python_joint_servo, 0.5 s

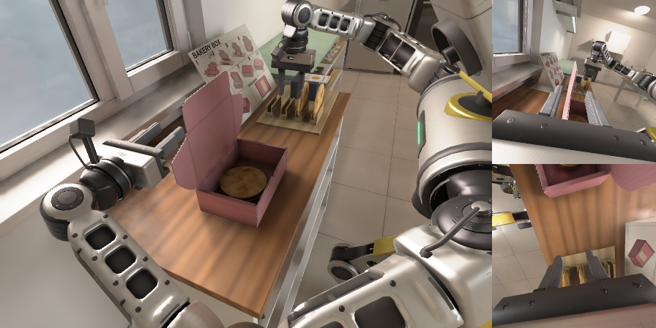R joints 103 54 -82 104 101 -105 140, 427 -249 178, 3 1 -100, 100 3 3, 44. L joints 64 45 -41 71 146 -76 112, 533 169 261, 4 -100 0, -100 -4 2, 43. Torso joints 282. Base. Camera 199 489 525, 37 -69 -63, -90 -43 -5
right.servo_j([1.798, 0.951, -1.423, 1.807, 1.765, -1.836, 2.435])
right.gripper.move(0.044)
left.servo_j([1.114, 0.781, -0.720, 1.242, 2.552, -1.319, 1.949])
left.gripper.move(0.043)
torso.move(0.282)
base.move(0.000, 0.000, 0.000)

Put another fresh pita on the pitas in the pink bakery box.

right.servo_j([1.762, 1.194, -1.393, 1.618, 1.662, -1.916, 1.998])
right.gripper.move(0.042)
left.servo_j([1.115, 0.781, -0.720, 1.242, 2.552, -1.319, 1.949])
